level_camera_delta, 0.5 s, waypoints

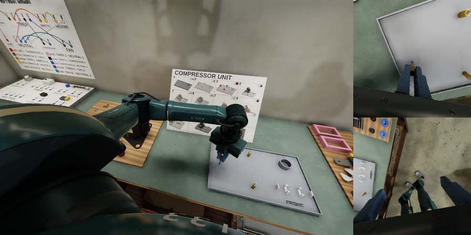R 471 273 -41, 0 100 0, 26 0 -97, 110. L 176 495 328, 1 100 0, 72 -1 -69, 9. Base. Head 41 41. Camera 553, 0 66 75, 100 0 0

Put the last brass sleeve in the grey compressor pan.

R500500500 L500512500500500500491 B500500500
